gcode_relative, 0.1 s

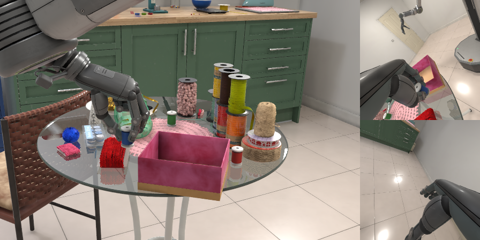R 687 -494 253, 0 0 -100, 100 0 0, 114, tips 18 -13 147, 25 124 148, 5 125 149, -15 125 145, -33 123 122. L 439 665 110, 20 -14 -97, -23 96 -19, 9, tips 18 -42 147, 29 -68 149, 8 -69 149, -11 -48 72, -25 -47 64. Camera -328 319 452, 90 27 -35, 29 -96 3

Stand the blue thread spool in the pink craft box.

T1 G91 G1 X0.3 Y-0.2 Z-0.2
T2 G91 G1 X3.6 Y-21.0 Z2.9 A1.0 B0.3 C-0.5 S0.0
